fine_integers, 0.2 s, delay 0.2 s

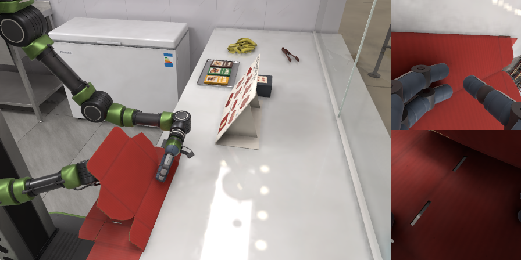R 509 80 819, 64 41 -65, 58 -81 6, 126, tips 0 -75 146, 12 74 147, -12 74 146. L 599 54 862, -21 -73 -65, 30 -68 67, 12, tips 0 16 145, 12 -16 147, -12 -10 145. Base. Camera 905 -690 1661, -19 78 -60, 98 22 -1
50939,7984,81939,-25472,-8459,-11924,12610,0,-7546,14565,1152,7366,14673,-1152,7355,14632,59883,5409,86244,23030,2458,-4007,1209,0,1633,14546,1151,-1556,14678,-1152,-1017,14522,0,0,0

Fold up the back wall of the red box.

50897,7896,81078,-25536,-8456,-11672,11692,0,-6943,14684,1151,7360,14675,-1151,6381,14957,61829,5326,86408,23001,2536,-4081,1939,0,1622,14542,1151,-1551,14702,-1151,-2487,14857,-9,6,0
